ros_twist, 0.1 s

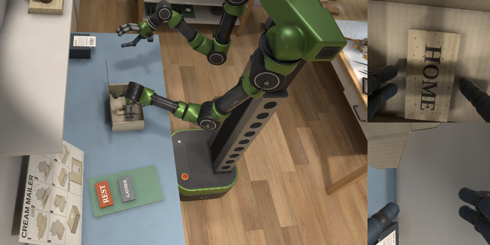R 547 -244 271, 93 32 -21, 20 6 98, 69, tips 0 -44 146, 12 43 147, -12 43 147. L 527 -17 22, 7 2 -100, 6 -100 -2, 72, tips 0 45 146, 12 -44 147, -12 -44 147. Base. Camera 587 846 1313, -21 -50 -84, -98 14 17

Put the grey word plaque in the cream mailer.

right_twist: {linear: {x: 0.000, y: 0.000, z: 0.000}, angular: {x: 0.00, y: 0.00, z: 0.00}}
right_gripper: {position: 0.070}
right_thumb: {thumb_x: 0.000, thumb_y: 0.000, thumb_z: 0.000}
right_index: {index_x: 0.000, index_y: 0.000, index_z: 0.000}
right_middle: {middle_x: 0.000, middle_y: 0.000, middle_z: 0.000}
left_twist: {linear: {x: 0.002, y: 0.001, z: 0.190}, angular: {x: 0.07, y: -0.17, z: 0.00}}
left_gripper: {position: 0.073}
left_thumb: {thumb_x: 0.000, thumb_y: 0.000, thumb_z: 0.000}
left_index: {index_x: 0.000, index_y: 0.000, index_z: 0.000}
left_middle: {middle_x: 0.000, middle_y: 0.000, middle_z: 0.000}
cmd_vel: {linear: {x: 0.000, y: 0.000}, angular: {z: 0.00}}
